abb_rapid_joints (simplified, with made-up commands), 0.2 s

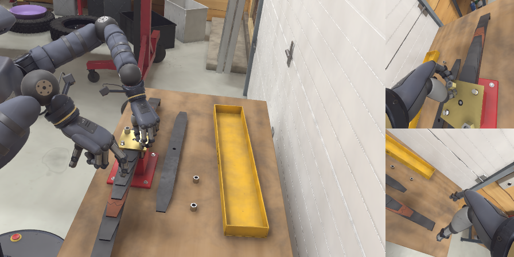R joints 108 62 -67 110 -96 99 -135, 491 -290 320, 0 0 -100, 100 0 0, 96, tips 15 -12 123, 23 106 124, 6 106 125, -10 40 66, -21 39 60. L joints 117 41 -112 110 95 -45 22, 518 75 148, 0 1 -100, -67 74 1, 26, tips 15 -26 124, 24 -67 125, 6 -68 126, -10 -40 66, -21 -40 59. Torso joints 600. Base. Camera 731 -984 892, -4 85 -53, 99 10 8
T_ROB_R: MoveAbsJ [108.4,62.2,-67.3,109.5,-96.1,98.5,-134.8], v10, fine, tool0;
T_ROB_R: g_MoveTo 96.0;
T_ROB_R: Set_thumb [15.1,-12.3,123.0];
T_ROB_R: Set_index [23.2,105.5,124.3];
T_ROB_R: Set_middle [6.1,106.3,125.3];
T_ROB_R: Set_ring [-10.1,40.3,66.1];
T_ROB_R: Set_little [-21.5,38.7,59.7];
T_ROB_L: MoveAbsJ [117.2,40.9,-112.3,110.1,94.6,-45.0,22.1], v10, fine, tool0;
T_ROB_L: g_MoveTo 26.3;
T_ROB_L: Set_thumb [15.3,-26.3,124.2];
T_ROB_L: Set_index [23.9,-67.2,125.2];
T_ROB_L: Set_middle [5.9,-67.9,125.7];
T_ROB_L: Set_ring [-9.6,-40.1,65.7];
T_ROB_L: Set_little [-21.0,-39.6,59.4];
Set_torso [599.7];
Set_base [0.0,0.0,0.0];

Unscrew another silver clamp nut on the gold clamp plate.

T_ROB_R: MoveAbsJ [108.4,62.1,-67.3,109.4,-96.2,98.5,-134.8], v10, fine, tool0;
T_ROB_R: Set_thumb [14.9,-12.0,123.1];
T_ROB_R: Set_index [23.1,105.6,124.2];
T_ROB_R: Set_middle [6.2,106.3,125.3];
T_ROB_R: Set_ring [-10.1,40.4,66.5];
T_ROB_R: Set_little [-20.9,38.6,60.2];
T_ROB_L: MoveAbsJ [105.6,42.6,-99.3,103.1,107.3,-52.2,-10.1], v300, fine, tool0;
T_ROB_L: Set_thumb [15.5,-26.6,124.2];
T_ROB_L: Set_middle [5.8,-68.3,125.7];
T_ROB_L: Set_little [-21.6,-39.7,58.8];
